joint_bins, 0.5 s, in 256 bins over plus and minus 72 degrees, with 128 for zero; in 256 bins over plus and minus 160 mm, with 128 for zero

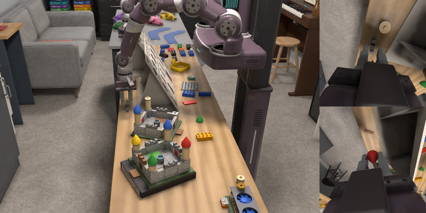R joints -8 27 24 92 0 36 103, 467 -132 219, 1 0 -100, -100 9 -1, 30. L joints -13 60 19 79 1 22 -70, 483 90 42, 0 -1 -100, -99 -14 1, 26. Torso joints 806. Base. Camera 409 1455 770, -5 -87 -48, -100 6 0

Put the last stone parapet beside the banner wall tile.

128 128 128 128 128 128 128 0 128 134 129 123 126 125 130 49 128 128 128 128
